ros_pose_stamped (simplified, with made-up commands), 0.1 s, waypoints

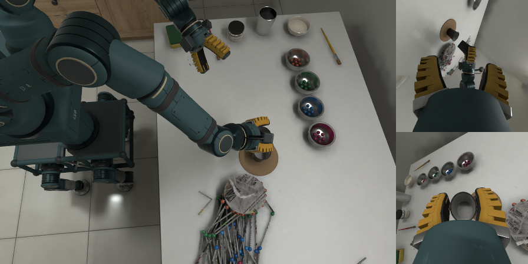R 745 -252 174, 79 22 -57, 5 -95 -30, 47. L 622 -34 227, 54 -70 -47, 55 -13 82, 71. Camera 527 -518 896, 4 37 -93, 100 -9 1
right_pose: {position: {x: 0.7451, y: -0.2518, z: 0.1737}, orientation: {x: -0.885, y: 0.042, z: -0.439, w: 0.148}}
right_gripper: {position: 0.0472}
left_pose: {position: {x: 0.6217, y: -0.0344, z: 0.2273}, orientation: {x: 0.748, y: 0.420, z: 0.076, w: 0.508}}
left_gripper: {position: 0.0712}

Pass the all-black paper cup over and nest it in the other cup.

right_pose: {position: {x: 0.7570, y: -0.2562, z: 0.1668}, orientation: {x: -0.886, y: -0.023, z: -0.453, w: 0.101}}
right_gripper: {position: 0.0441}
left_pose: {position: {x: 0.6221, y: -0.0350, z: 0.2270}, orientation: {x: 0.749, y: 0.418, z: 0.075, w: 0.508}}
left_gripper: {position: 0.0703}
